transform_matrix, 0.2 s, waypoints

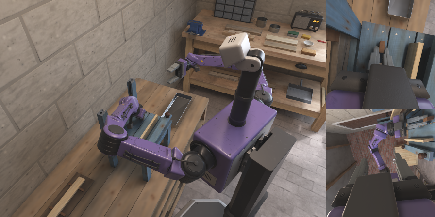R 528 -126 410, -10 100 0, 0 0 -100, 66. L 549 76 219, 17 -45 -88, -94 -35 0, 11. Base. Camera -212 657 1196, 51 -51 -69, -70 -71 0
right matrix: 0.995 0.002 -0.099 0.528 0.099 0.003 0.995 -0.126 0.002 -1.000 0.003 0.410; gripper: 0.066
left matrix: 0.306 -0.937 0.167 0.549 -0.820 -0.348 -0.454 0.076 0.484 0.002 -0.875 0.219; gripper: 0.011
base: 0.000 0.000 0.000

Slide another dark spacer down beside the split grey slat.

left matrix: 0.312 -0.934 0.171 0.549 -0.817 -0.356 -0.453 0.076 0.484 0.002 -0.875 0.219; gripper: 0.028
